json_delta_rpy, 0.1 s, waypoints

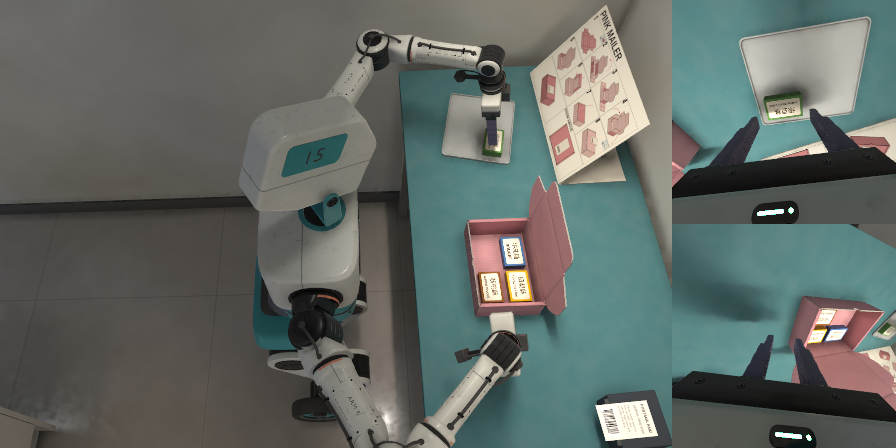R 489 -204 996, 31 40 -86, -7 91 40, 39. L 545 415 973, 21 -5 -98, 23 97 0, 94. Base. Camera 149 -613 2329, -4 47 -88, 100 -1 -5

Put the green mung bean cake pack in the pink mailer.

{"right": {"position": {"x": -0.3, "y": -0.3, "z": 0.2}, "rotation": {"roll": -0.3, "pitch": -0.4, "yaw": -0.5}}, "left": {"position": {"x": 0.0, "y": -0.1, "z": -2.9}}, "base": {"forward": 0.2, "left": 0.0, "turn_left": 0.0}}
